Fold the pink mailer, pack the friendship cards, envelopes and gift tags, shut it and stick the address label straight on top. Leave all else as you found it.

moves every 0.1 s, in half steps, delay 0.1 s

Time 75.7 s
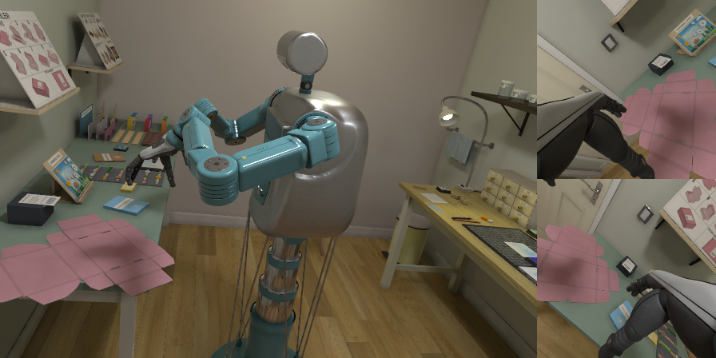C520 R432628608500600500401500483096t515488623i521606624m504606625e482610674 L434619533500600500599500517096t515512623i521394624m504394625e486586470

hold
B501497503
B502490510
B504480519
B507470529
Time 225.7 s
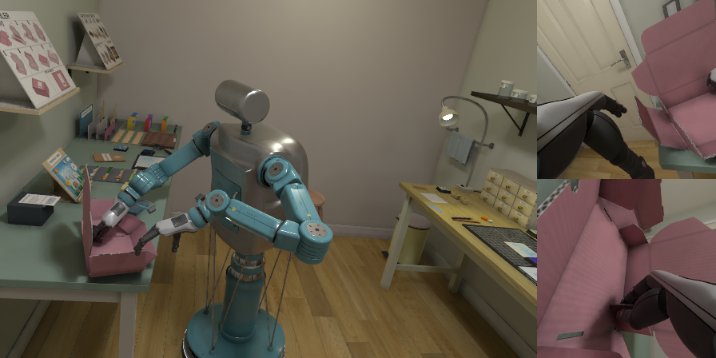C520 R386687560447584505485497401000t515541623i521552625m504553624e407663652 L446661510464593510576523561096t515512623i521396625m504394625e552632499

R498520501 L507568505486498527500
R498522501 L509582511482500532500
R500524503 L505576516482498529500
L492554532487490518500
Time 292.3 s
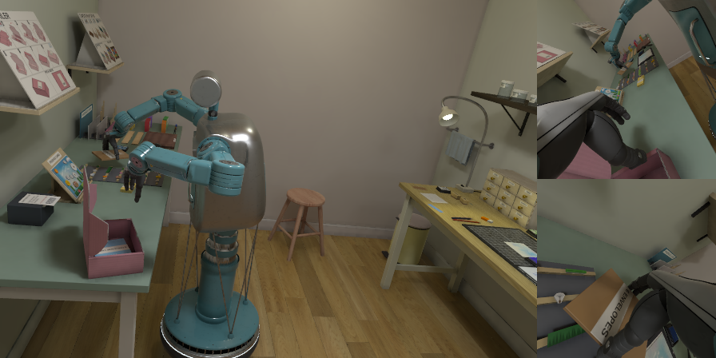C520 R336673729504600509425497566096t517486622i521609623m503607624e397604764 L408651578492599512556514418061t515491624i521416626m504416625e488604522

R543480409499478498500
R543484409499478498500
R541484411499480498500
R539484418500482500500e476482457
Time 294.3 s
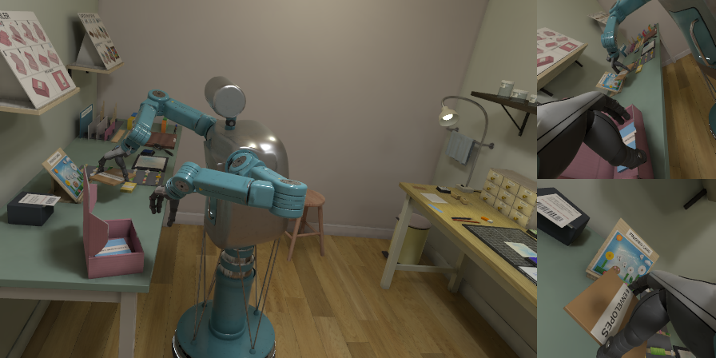C520 R370666641500600509403498524096t517486622i521609623m503607624e393598706 L446651539490599510570514430061t515491624i521416626m504416625e531604502

B478540538
B484531529
B490519518
B496507507
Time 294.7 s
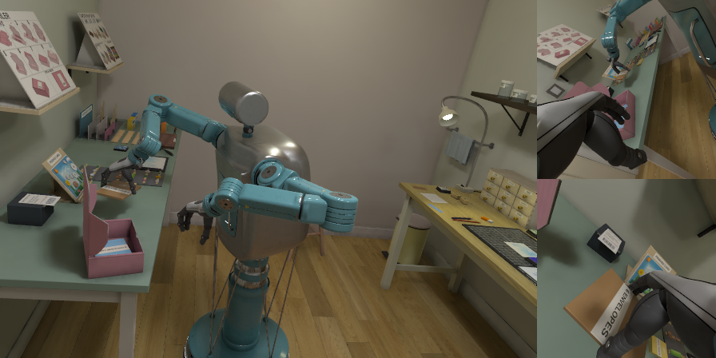C520 R384666614499600509401498513096t517486622i521609623m503607624e400598678 L471651521489599509577514438061t515491624i521416626m504416625e562604492

hold
hold
hold
hold
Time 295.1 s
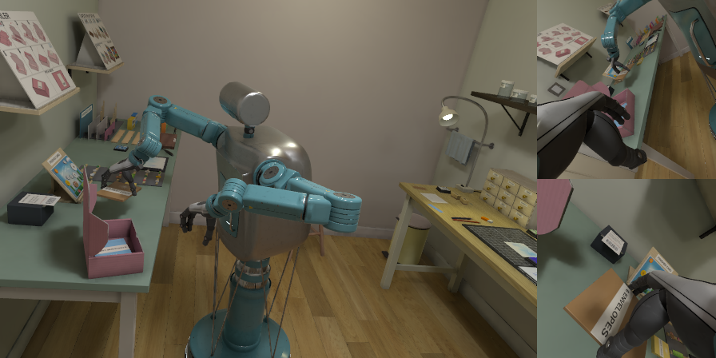C520 R384666613499600509401498513096t517486622i521609623m503607624e401598676 L472650521489599509578514439061t515491624i521416626m504416625e565604491

hold
hold
R533502474500490500500
R566504445500482500500
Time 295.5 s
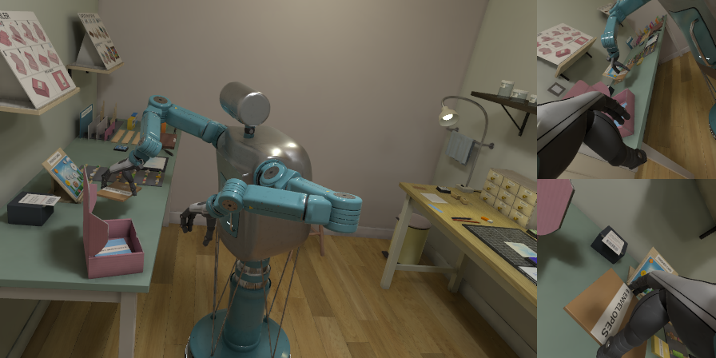C520 R385666613499600509401498512096t517486622i521609623m503607624e401598676 L472650521489599509578514439061t515491624i521416626m504416625e565604491

R583504431500476500500e497494426
R579504429500476500500e502494419
R567504424500476500500e505500417
R552506415499476498500e511504414
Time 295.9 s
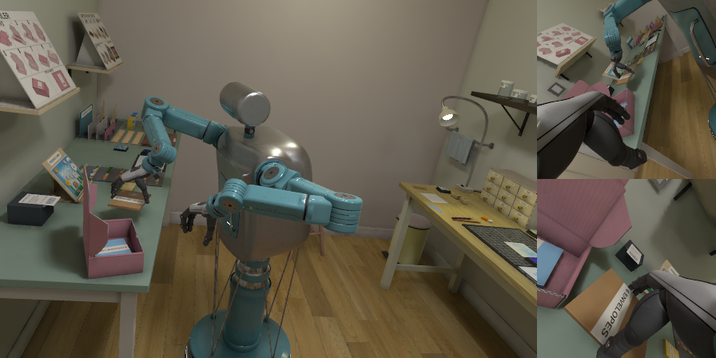C520 R401667598497600509400498495096t517486622i521609623m503607624e401597662 L472650521489599509578514439061t515491624i521416626m504416625e565604491

R532506405500474497500e513504423
R511502399500474500500e515508429
R499502396500476500500e518510432
R493504395499478498500e518512439
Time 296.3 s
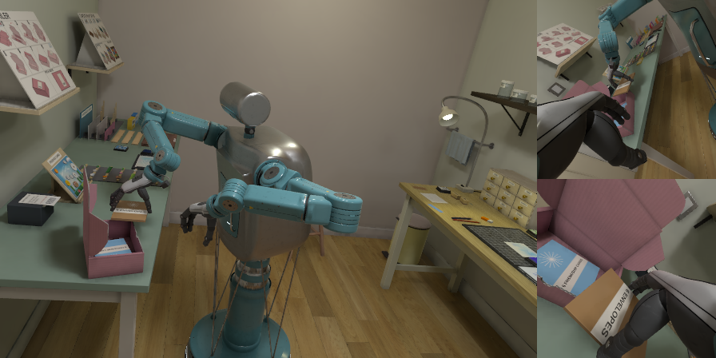C520 R407668578496600509403499477096t517486622i521609623m503607624e403598645 L472651521489599509578514439061t515491624i521416626m504416625e565604491

R490502395499476498500e523512439
R490502398498476501500e524514443
R490502408498478501500e524514447
R490502421498482501500
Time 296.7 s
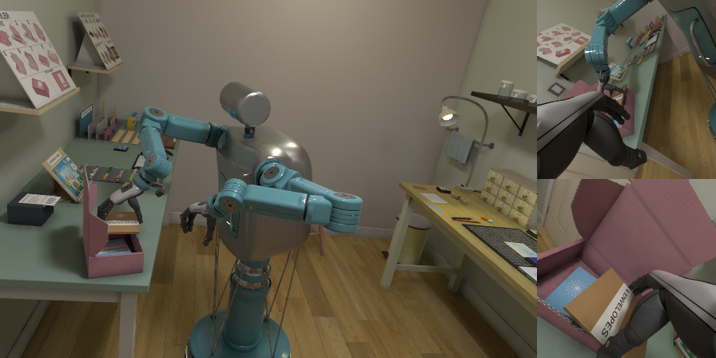C520 R405668556496600508408499461096t517486622i521609623m503607624e408601631 L472651521489599509578514439061t515491624i521416626m504416625e565604491

R494502444497488500500
R495502465497492500500
R495500484
hold
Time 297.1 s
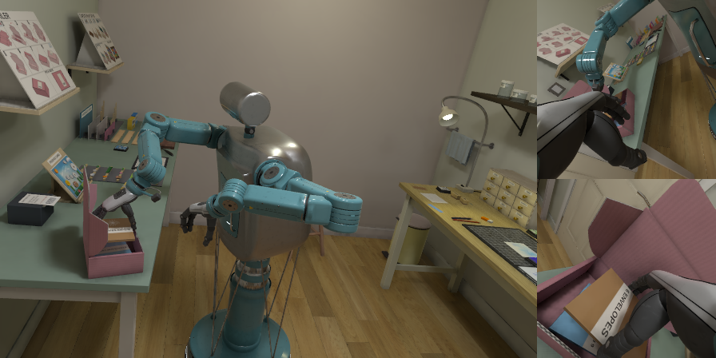C520 R404669545495600507411499454096t517486622i521609623m503607624e411604623 L472650521489599509578514439061t515491624i521416626m504416625e565604491

hold
hold
R500524500e498524497
R500546500e494546499
R500556500e498548497
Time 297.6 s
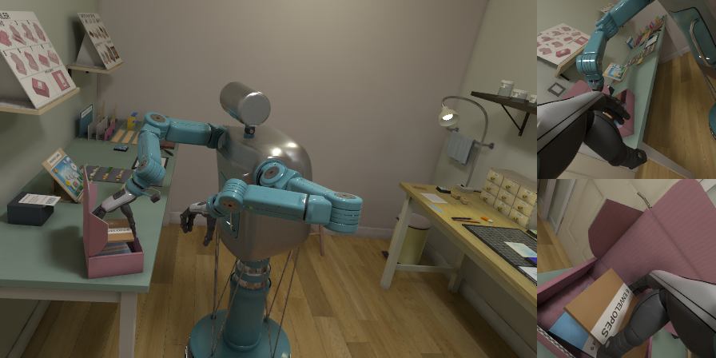C520 R403670545495600507411499454096t517486622i521609623m503607624e411606623 L472650521489599509578514439061t515491624i521416626m504416625e565604491

R497552500e499546498
R500548500e499548498
R500542500e500542500
R500532500e502530499
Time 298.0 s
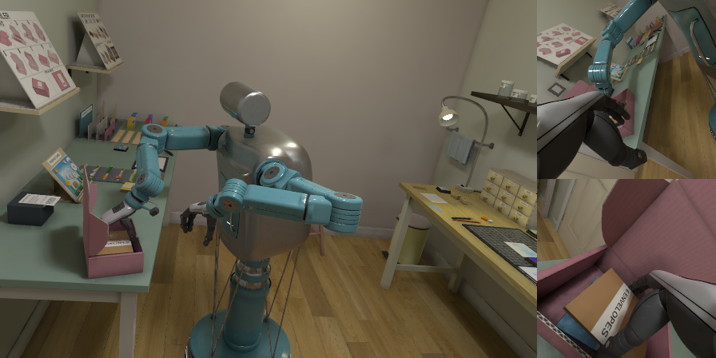C520 R403682545495600507411499454096t517486622i521609623m503607624e411616623 L472651521489599509578514439061t515491624i521416626m504416625e565604491

R500522500e503524500
R500514500
R500506500
hold
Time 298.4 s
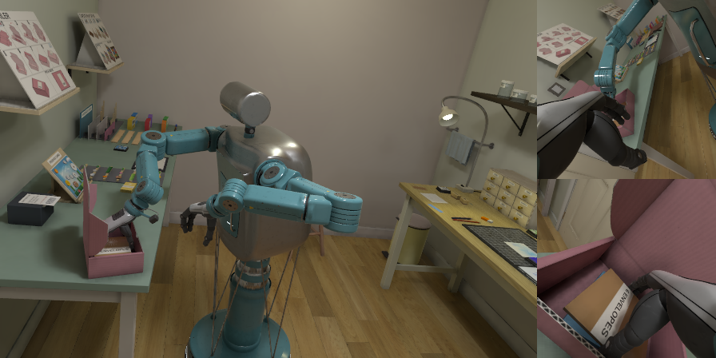C520 R403687545495600507411499454096t517486622i521609623m503607624e411621623 L472650521489599509578514439061t515491624i521416626m504416625e565604491

hold
Rt499505501i500498501m500495501
Rt501500500i500499500m500500501
Rt500499500i500501500m500501500
Rt500498500i500501499m500501499
Rt500499500i500502499m500502498
Rt500499500i500502498m500502498
Rt499495497i500510494m500506497
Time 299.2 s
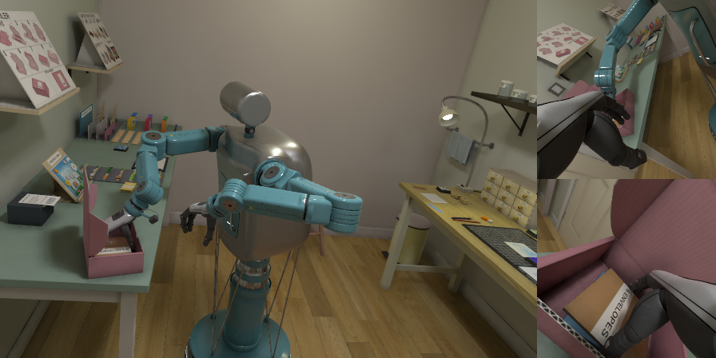C520 R403687545495600507411499454096t517483621i521610622m503609624e411621623 L472650521489599509578514439061t515491624i521416626m504416625e565604491

Rt499496497i501511492m501507496
Rt498498498i501511492m501507496
Rt498499499i500499499m501508496
R500484500t499500500i500493504m500503500
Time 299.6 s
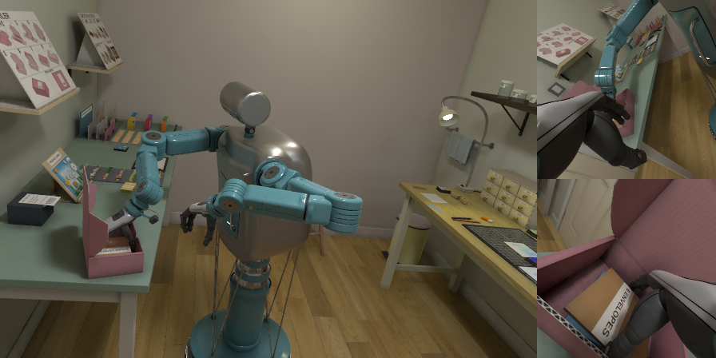C520 R403687545495600507411499454096t516483620i521619617m504611621e411621623 L472650521489599509578514439061t515491624i521416626m504416625e565604491

R500458500i500494504m500500502
R500438500i500494504m500498503
R498432501t500505502i500497501m500499500
R500432500t500512503i500492502m500496500
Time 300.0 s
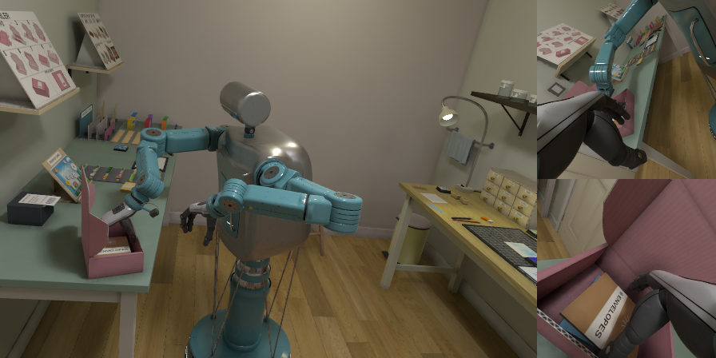C520 R403680545495600507411499454096t515484621i521613620m504613622e410618624 L472650521489599509578514439061t515491624i521416626m504416625e565604491

R500434500t500499499i500499500m500499500e498458501
R500450500t500495498
R500474500t500492498
Ri500501500
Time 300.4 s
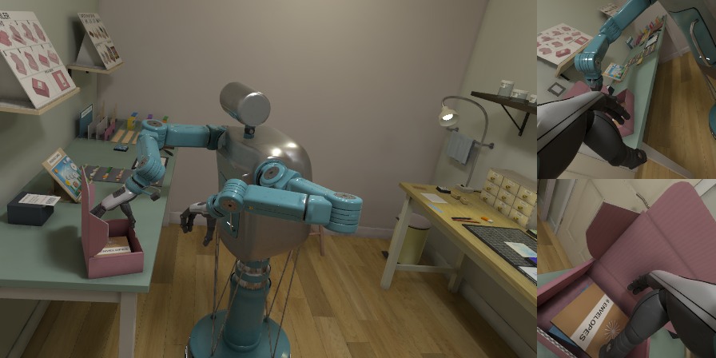C520 R403667545495600507411499454096t515486621i521609621m504611622e410610624 L472651521489599509578514439061t515491624i521416626m504416625e565604491

R500500500
hold
R497504522500502500500t500505503i500496503m500495503
R492508560500504500500t500511504i500491504m500490503
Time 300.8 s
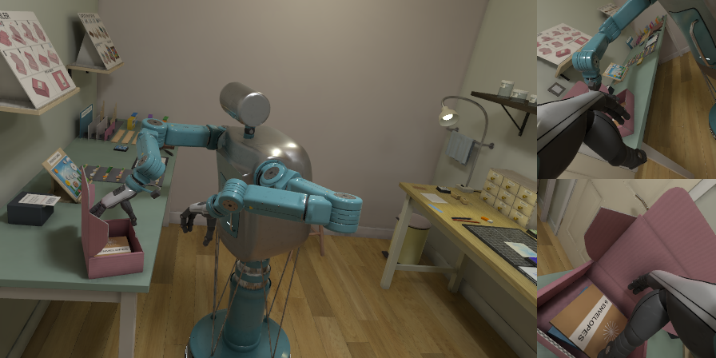C520 R403666545495600507411499454096t515483621i521611621m504611622e410610624 L472650521489599509578514439061t515491624i521416626m504416625e565604491

R485510591500508500500t500513503i500488503m500488502
R485510599500508500500t500511502i500489502m500489501e464496583
R486512601501508502500m500495500e469496583
R485512599503510500500t500499500i500497500m500497500e475498581
